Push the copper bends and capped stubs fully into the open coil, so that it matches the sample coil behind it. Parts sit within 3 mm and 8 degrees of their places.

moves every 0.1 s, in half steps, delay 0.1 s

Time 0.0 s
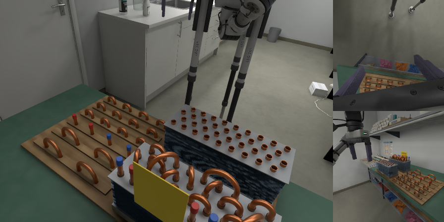C537 R517561510499600500599501484110e587527457

hold
R500494500
R500480500e500482500
R500466500e500464500
R500460500e500456498
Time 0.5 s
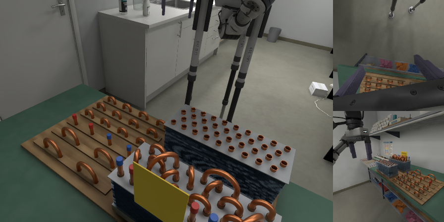C537 R517558509499600500599501484110e587526457

R500470500e500466498
R500484500
hold
hold
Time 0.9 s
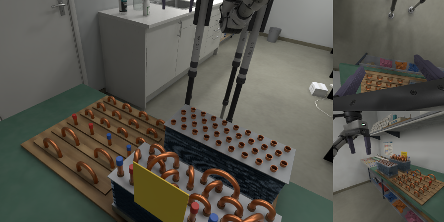C537 R517553510499600500599501484110e587519457

R500498500
hold
hold
B505499495
B516498485
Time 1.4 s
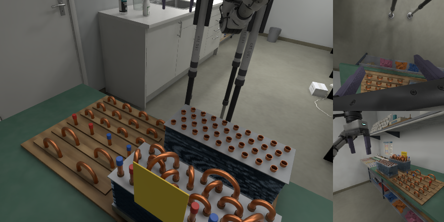C537 R517552510499600500599501484110e587519457

B529496472
B542493460
B552491450
B559490442
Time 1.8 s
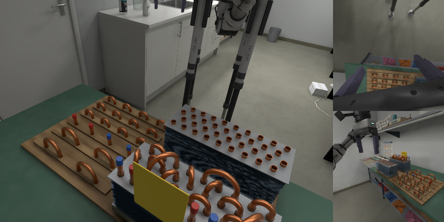C537 R506552505499600500597501475110e574519448

B563489438
B565488437
B564488439
B559489443
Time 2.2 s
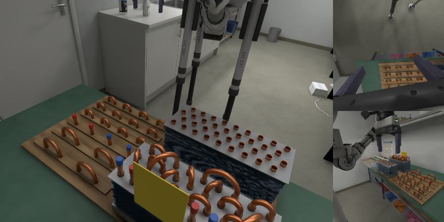C537 R482552498499600500591501458110e539519431

B551491450
B540493459
B529495471
B516498484
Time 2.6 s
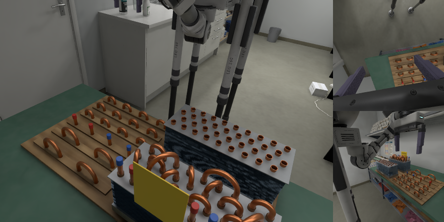C537 R462553496500600500584501446110e508519421

hold
hold
hold
hold
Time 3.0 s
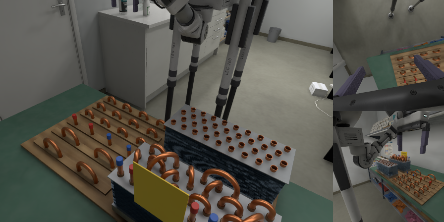C537 R461552496499600500583501444110e502519419

hold
hold
hold
hold
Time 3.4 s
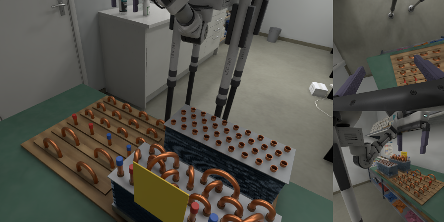C537 R460552496499600500583501444110e502519419

hold
R494512489500492500460e492520489
R490526475500484500460e489540479
R482544458500474500460e506544471
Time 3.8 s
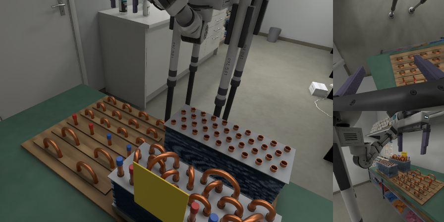C537 R460554495499600500585501448110e501520419

R476558447500466500500
R475562441500462500460
R475562439500462500460
R473564439500462500460
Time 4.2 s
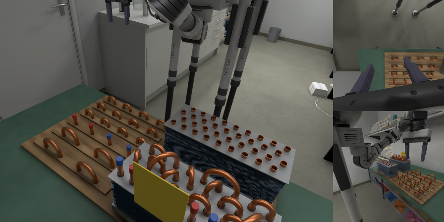C537 R455566483500600501595501470060e505528412

R473564439500462500470
R473562441500462500500
R475562441500462500500
R475564441498462500500
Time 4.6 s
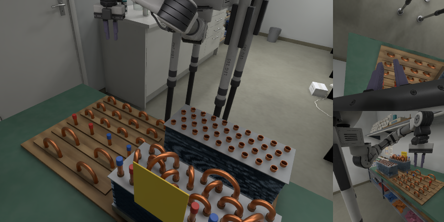C537 R449579471500600501600500497022e512533408

R473564441498462500500
R473562441500462502500
R473562441500462502500
R475564439500462500500
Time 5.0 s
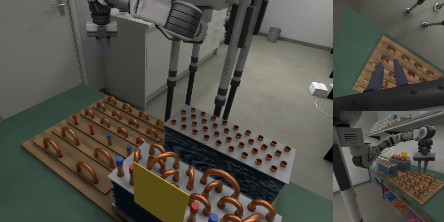C537 R444593458500600501597500525022e516538404

R473564441500462500500
R473564441500462500500
R473564441498462500500
R475564441498460500500
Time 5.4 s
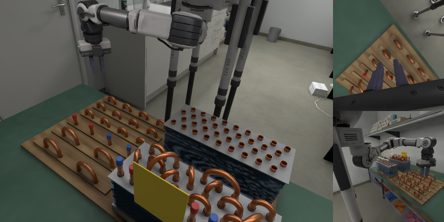C537 R438606446500600501586499550022e518544402

R475564441498462500500
R473564441500462502500
R474564443500462500500
R476562449500464500500
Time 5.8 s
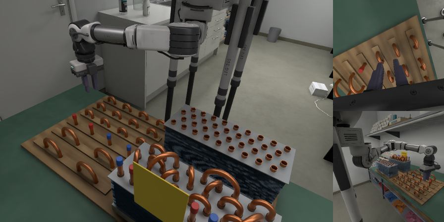C537 R433620433500600501569500572022e517550401

R482558458498470500500
R488546475498482502500
R495534491
R500516498500498500500
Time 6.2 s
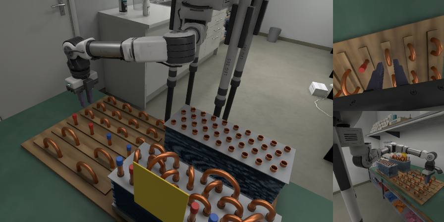C537 R430631426500600500555500584022e515556401

R500506500
hold
hold
R504504497
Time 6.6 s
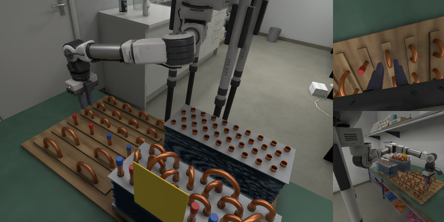C537 R430632426500600500554500584022e515557401

R506510497500500502500
R506518497
R504524499
R502526500
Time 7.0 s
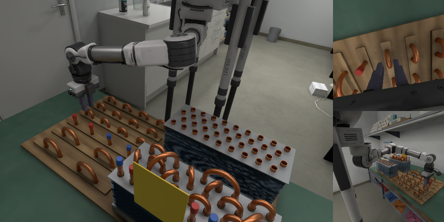C537 R431635425500600500554500584022e516558400

R500526500
R500518500
R500510500
R500504500
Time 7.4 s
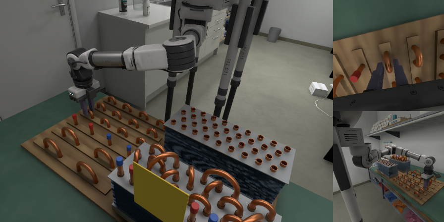C537 R431640425500600500554500584022e515561400

hold
hold
R500500500500500500478
hold
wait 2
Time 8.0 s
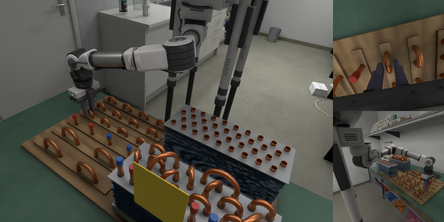C537 R431640425500600500554500584022e515561400

hold
hold
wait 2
R500482500
R502460498
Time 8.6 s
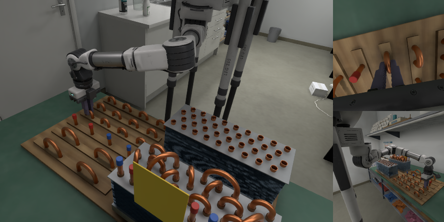C537 R431640425500600500554500584012e515561400

R515444492500496500500
R534440481500490500500
R560442467500486500500
R580448454500482498500
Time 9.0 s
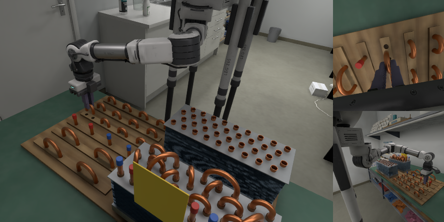C537 R434630424499600500552500586012e520555399

R592454448500482498500
R591454446500482500500
R591454446500482500500
R592454448502480498500e601480516
